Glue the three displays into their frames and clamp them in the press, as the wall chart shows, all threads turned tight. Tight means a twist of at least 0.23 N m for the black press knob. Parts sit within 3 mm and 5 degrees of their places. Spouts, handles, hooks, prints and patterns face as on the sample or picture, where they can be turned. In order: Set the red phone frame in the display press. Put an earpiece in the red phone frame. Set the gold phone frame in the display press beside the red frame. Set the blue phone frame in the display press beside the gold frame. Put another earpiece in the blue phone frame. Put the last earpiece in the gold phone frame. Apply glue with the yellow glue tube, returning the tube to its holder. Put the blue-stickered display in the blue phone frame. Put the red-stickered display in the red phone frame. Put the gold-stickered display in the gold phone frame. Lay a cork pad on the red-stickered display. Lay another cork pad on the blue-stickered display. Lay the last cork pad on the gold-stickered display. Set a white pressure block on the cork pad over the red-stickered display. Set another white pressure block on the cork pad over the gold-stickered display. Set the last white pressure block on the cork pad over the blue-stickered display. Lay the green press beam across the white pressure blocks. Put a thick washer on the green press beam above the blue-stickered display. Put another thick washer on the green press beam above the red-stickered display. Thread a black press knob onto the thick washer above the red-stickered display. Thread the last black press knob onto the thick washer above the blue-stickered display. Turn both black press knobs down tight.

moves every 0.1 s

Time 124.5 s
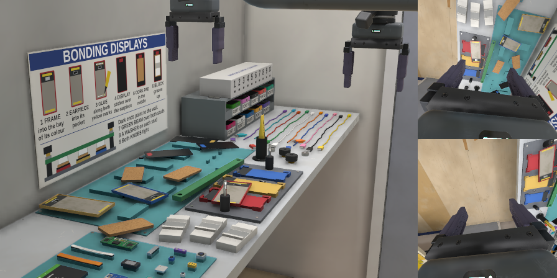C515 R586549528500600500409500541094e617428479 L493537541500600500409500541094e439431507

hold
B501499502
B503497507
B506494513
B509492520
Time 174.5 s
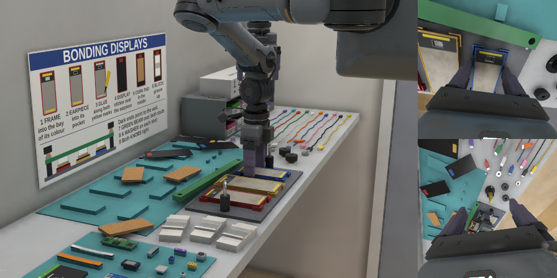C515 R536563639500600498598500519094e598470671 L531615590500600500542500591068e497508538

R509518511492501499460 L494486493500498500500
R512532514488502499500 L487484485500495500500
R513541515486503498460e521540514 L480483476500492499500
R514545516486502498460e519545512 L474484469500490500500
R514546517486502498460e515540508 L470485464500489500500
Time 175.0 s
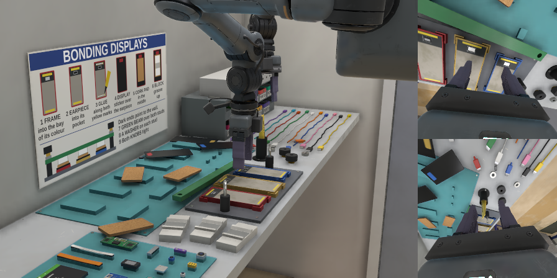C515 R543583647503596474599501515041e608487677 L521607578500600500529500596068e488501527

R515546517487502498460e511534505 L470487463500488500500
R513546516488502498466e504529504 L469488463500488500500
R513546515488502498500e497526501 L468488462499488499500
R510540512490502499500e494522501 L468488461499488499500
R507533509493501499500 L469489461499488500500
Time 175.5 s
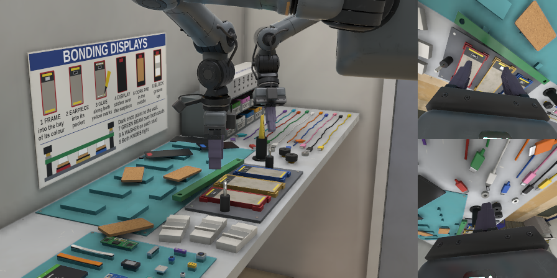C515 R550607655505588453599500511000e609503679 L504599557501600500506500600068e478495501

R505524506496501499500 L468490462500488500500
R502515503498501500500 L468492462500488500500
R501507501499500500500 L468491462500488500500
L468491462499488500500e503491454
L468492461499488500500e506491457
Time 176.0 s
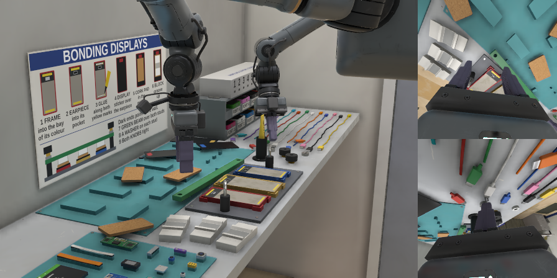C515 R551613656506586450599500511000e606507678 L486595535501600500483500598068e476491474

L469493462500488500500e508495457
L468493462500487500500e510496459
Re499498500 L467494461499487500500
L468495461499488500500
L469497463500489500500
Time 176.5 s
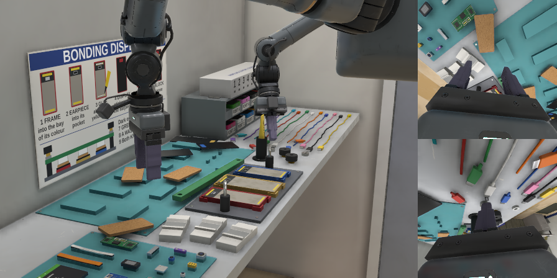C515 R551613656506586450599500511000e606507678 L468591514501600500460500592068e482489452

L473500467500490500500
R500500500 L478502473500491501500
L486504483499494501500
L492506490499497500500
hold
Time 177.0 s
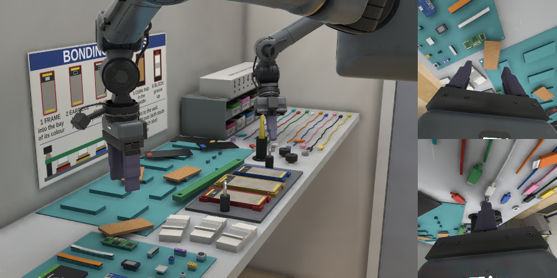C515 R551613656506586450599500511000e606507678 L459593503501600500449500586068e486491443

L499501499
hold
hold
R501505497
R501509494
R501510493
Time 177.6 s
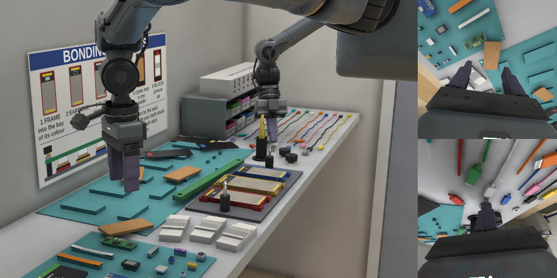C515 R551615655506586450599499511000e605508678 L459593503501600500449500586068e486491443

R501509494
R501508495
R500505497
R499503499
R497503500500501500500
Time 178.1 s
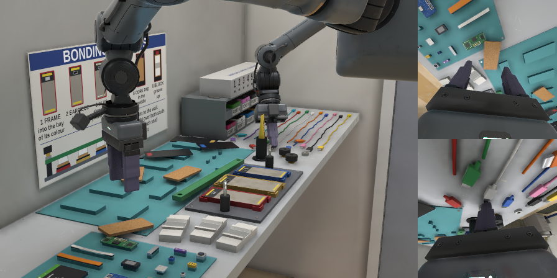C515 R551618653506586450599500511000e605509678 L459593503501600500449500586068e486491443

R495503502
R493503504
R491503505
R489503505
R490503504
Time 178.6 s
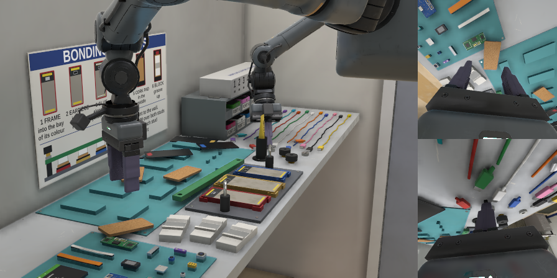C515 R546618655506586450599500510000e600510678 L459593503501600500449500586068e486491443

R491503504
R494503503
R496503502
hold
hold
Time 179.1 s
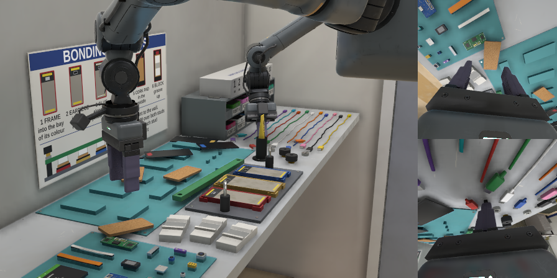C515 R543618657506586450599500510000e597510677 L459593503501600500449500586068e486491443

hold
R500498502
R500494504501498501500
R500489503503491505500
R500486502506482510521
R500488501509472515500
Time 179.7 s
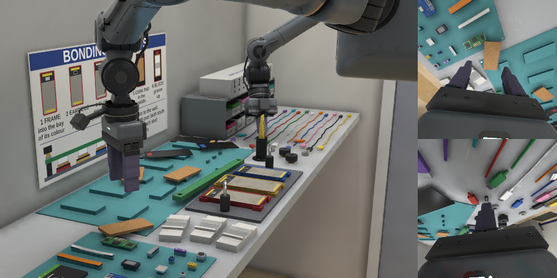C515 R543613658505589455597507525000e600507678 L459593503501600500449500586068e486491443

R500493501512465517500
R501496501513460516500
R500497501513458514500
R500499502514456512500e503499501
R500501502514457510500
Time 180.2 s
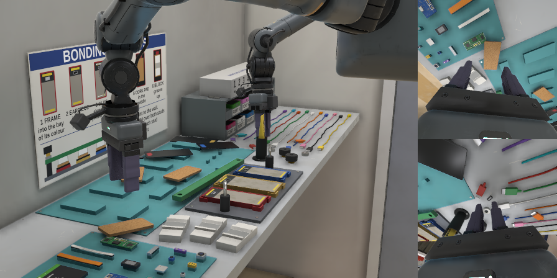C515 R543611659503598482548515587021e604503678 L459593503501600500449500586068e486491443

R501503501512462506500
R500503501510469504500e497503500
R499504501507479502500
R500505500504488501500e499506500 Le500499500
R500503500502494500500
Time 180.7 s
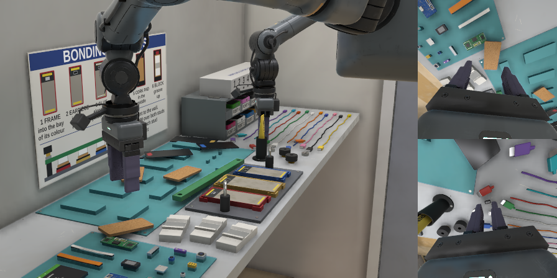C515 R543613659500600499498501600021e603504678 L459593503501600500449500586068e486491443

R501502500
hold
R500500500500500500500
hold
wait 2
R500505499
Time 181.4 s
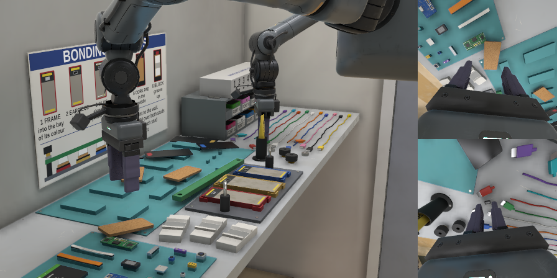C515 R543613659501600500496500600021e602505678 L459593503501600500449500586068e485491443

R501510499
R501513499
R500513500
R500511500
R500507500
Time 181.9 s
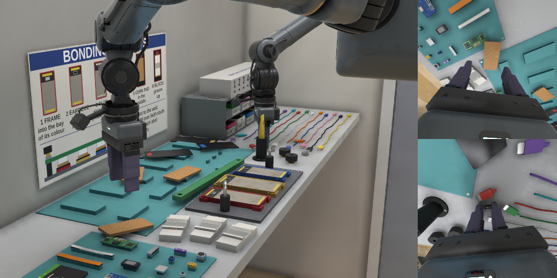C515 R544620659501600500496500600021e600507678 L459593503501600500449500586068e485491443

R500503500
R500501500500499500500
R500501500500499500490
hold
hold
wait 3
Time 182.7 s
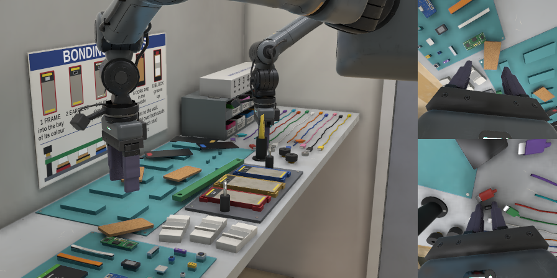C515 R544620659501600500495500600021e600508678 L459593503501600500449500586068e485491443

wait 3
R501501500500500500495
hold
hold
R500496500
R500490499
R498481498500501500500
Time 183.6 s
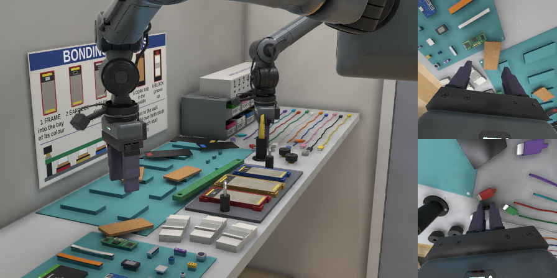C515 R544619659500600500495500600014e601507678 L459593503501600500449500586068e485491443

R496474495
R490469488500503500500
R483468479500505500500
R478473469500507499500e473487496
R476481461499508499500
